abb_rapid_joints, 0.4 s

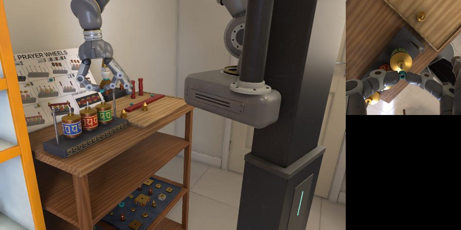R joints -20 26 17 110 -28 58 152, 465 263 160, -4 -8 -100, -54 -84 9, 9, tips 0 -19 158, 30 100 175, 0 14 160, -30 95 176. Torso joints 832. Base. Camera -381 669 396, 71 -62 -34, -65 -76 2
MoveAbsJ [-20.2,26.3,16.9,110.5,-28.0,57.7,151.8], vmax, fine, tool0;
g_MoveTo 9.2;
Set_thumb [0.0,-18.8,158.1];
Set_index [30.3,99.5,174.8];
Set_middle [0.0,13.7,160.4];
Set_ring [-30.3,95.0,176.4];
Set_torso [832.3];
Set_base [0.0,0.0,0.0];

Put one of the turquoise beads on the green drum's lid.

MoveAbsJ [-19.5,26.3,17.1,111.0,-27.2,56.6,151.4], vmax, fine, tool0;
g_MoveTo 0.0;
Set_thumb [0.0,-14.1,155.2];
Set_index [30.3,99.3,175.0];
Set_middle [0.0,5.0,155.7];
Set_ring [-30.3,95.7,175.8];
